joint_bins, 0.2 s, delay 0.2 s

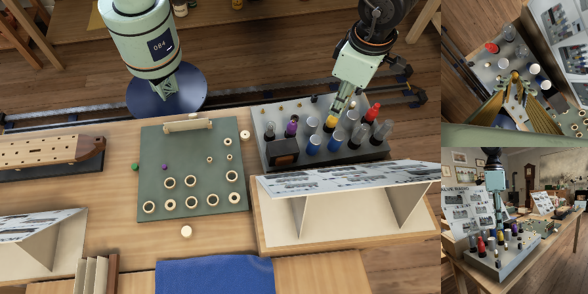R joints -5 45 76 0 58 -5, 943 83 174, 0 0 -100, 19 -98 0, 14. Torso joints 11. Base. Camera 1109 -458 880, -39 27 -88, 68 73 -8

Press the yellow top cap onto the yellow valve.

128 128 128 128 128 128 0 128 128 128 128
